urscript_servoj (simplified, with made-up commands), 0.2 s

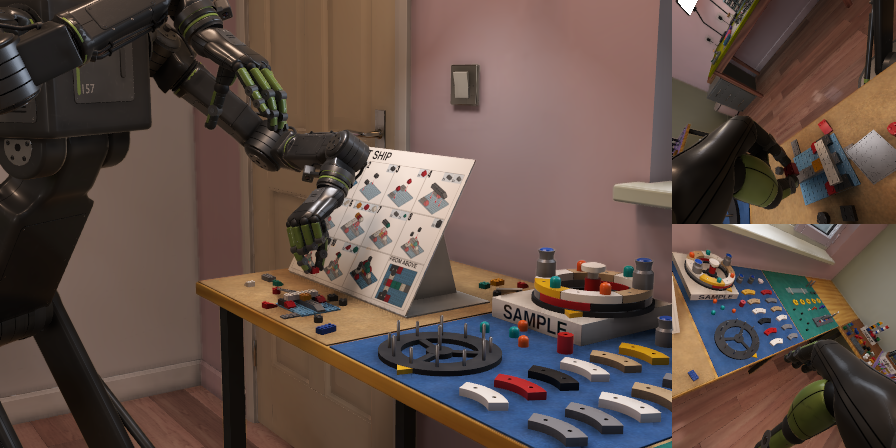R joints 75 43 -57 117 -125 99 -120, 492 -166 347, 0 0 -100, 100 0 0, 96, tips 15 -12 123, 21 106 124, 4 106 125, -13 107 122, -28 104 102. L joints 41 28 -48 81 82 -78 -87, 471 93 80, 19 -10 -98, 42 91 -1, 4, tips 15 -34 124, 16 -60 126, 6 -44 65, -10 -42 57, -22 -41 53. Torso joints 468. Base. Camera 1139 -1251 416, -41 89 -17, 91 42 -1
right: servoj([1.3033, 0.7529, -0.9903, 2.0396, -2.1844, 1.7271, -2.0982])
right: rq_move(0)
right: set_thumb([0.015, -0.012, 0.123])
right: set_index([0.021, 0.106, 0.124])
right: set_middle([0.004, 0.106, 0.125])
right: set_ring([-0.013, 0.107, 0.122])
right: set_little([-0.028, 0.104, 0.102])
left: servoj([0.7216, 0.4889, -0.8323, 1.4076, 1.4369, -1.3572, -1.5171])
left: rq_move(246)
left: set_thumb([0.015, -0.034, 0.124])
left: set_index([0.016, -0.060, 0.126])
left: set_middle([0.006, -0.044, 0.065])
left: set_ring([-0.010, -0.042, 0.057])
left: set_little([-0.022, -0.041, 0.053])
set_torso([0.468])
set_base([0.000, 0.000, 0.0000])

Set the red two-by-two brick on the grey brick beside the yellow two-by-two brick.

left: servoj([0.7293, 0.4237, -0.8735, 1.2934, 1.4268, -1.3639, -1.6538])
left: rq_move(255)
left: set_thumb([0.016, -0.045, 0.121])
left: set_index([0.018, -0.049, 0.122])
left: set_middle([0.006, -0.044, 0.064])
left: set_little([-0.022, -0.041, 0.052])
set_base([0.000, 0.000, -0.0002])
